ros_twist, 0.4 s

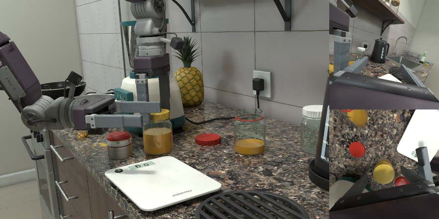R 503 -355 106, 0 0 -100, -99 10 0, 110. L 343 -393 142, 2 -100 0, -100 -2 0, 110. Camera -389 -684 327, 92 32 -22, 31 -95 -6

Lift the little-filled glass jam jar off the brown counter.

right_twist: {linear: {x: 0.001, y: -0.043, z: 0.060}, angular: {x: -0.08, y: 0.01, z: 0.16}}
right_gripper: {position: 0.110}
left_twist: {linear: {x: 0.000, y: 0.000, z: 0.000}, angular: {x: 0.00, y: 0.00, z: 0.00}}
left_gripper: {position: 0.110}
